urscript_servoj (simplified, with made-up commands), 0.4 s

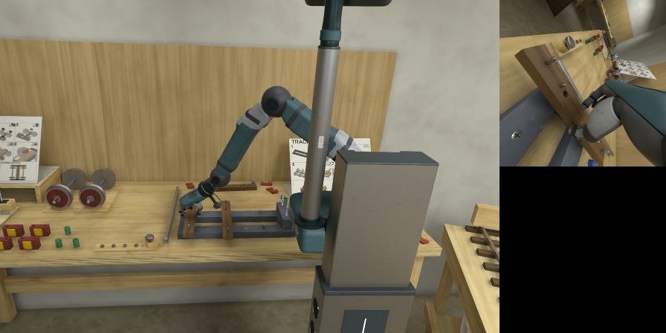R joints -66 50 102 -16 -34, 321 557 62, 38 3 -92, -4 100 2, 20, tips 15 23 124, 16 70 126, 6 45 63. Torso joints 704. Base. Camera -950 405 781, 93 -6 -37, -5 -100 4
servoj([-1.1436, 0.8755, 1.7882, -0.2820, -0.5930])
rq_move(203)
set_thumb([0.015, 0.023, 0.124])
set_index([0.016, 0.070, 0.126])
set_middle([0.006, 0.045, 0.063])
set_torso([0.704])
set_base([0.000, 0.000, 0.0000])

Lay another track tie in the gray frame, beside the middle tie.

servoj([-1.1427, 0.9062, 1.7762, -0.3003, -0.5937])
rq_move(243)
set_thumb([0.016, 0.038, 0.121])
set_index([0.017, 0.055, 0.122])
set_base([0.000, 0.000, -0.0001])
